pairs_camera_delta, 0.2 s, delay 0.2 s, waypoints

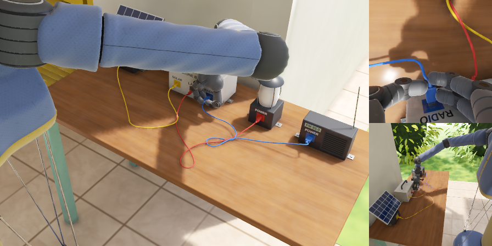R 81 -85 1733, -16 63 76, -73 -59 34, 5, tips 0 -16 158, 15 5 160, -15 19 161. Base. Camera 1068, 2 -77 -63

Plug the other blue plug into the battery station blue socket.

position x=+3 y=-4 z=+4 rotation rx=+0.5 ry=-2.8 rz=-2.3 grip=-5 thumb thumb_x=+0 thumb_y=+24 thumb_z=-17 index index_x=+0 index_y=-20 index_z=-14 middle middle_x=+0 middle_y=-24 middle_z=-14 | base forward=+0 left=+0 turn_left=+0.0
